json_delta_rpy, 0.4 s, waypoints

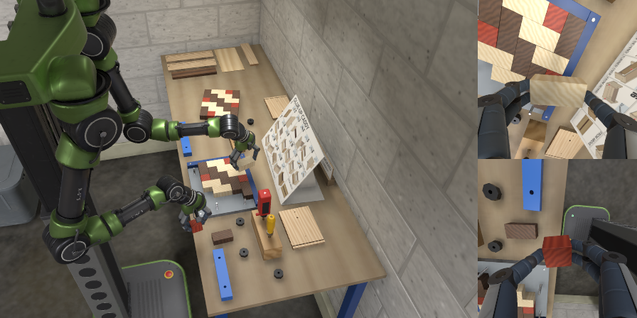R 309 -122 134, -1 0 -100, -98 -18 1, 35, tips 0 -26 145, 12 26 146, -12 26 146. L 562 154 135, 1 0 -100, 95 30 0, 75, tips 0 47 145, 12 -46 147, -12 -46 147. Base. Camera 258 -1047 1345, 16 70 -69, 97 -22 0

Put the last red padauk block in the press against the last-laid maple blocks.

{"right": {"position": {"x": -0.6, "y": -1.6, "z": 0.0}, "rotation": {"roll": 0.1, "pitch": 0.0, "yaw": 0.0}, "grip": 0.16, "thumb": {"thumb_x": 0.0, "thumb_y": 8.0, "thumb_z": -2.0}, "index": {"index_x": 0.0, "index_y": -7.6, "index_z": -1.9}, "middle": {"middle_x": 0.0, "middle_y": -7.0, "middle_z": -1.9}}, "left": {"position": {"x": -84.2, "y": -86.6, "z": -35.0}, "rotation": {"roll": 0.3, "pitch": 0.2, "yaw": -15.8}, "grip": 0.47, "thumb": {"thumb_x": 0.0, "thumb_y": -7.3, "thumb_z": -0.1}, "index": {"index_x": 0.0, "index_y": 6.5, "index_z": -0.1}, "middle": {"middle_x": 0.0, "middle_y": 6.5, "middle_z": -0.1}}, "base": {"forward": 0.1, "left": 0.2, "turn_left": 0.0}}
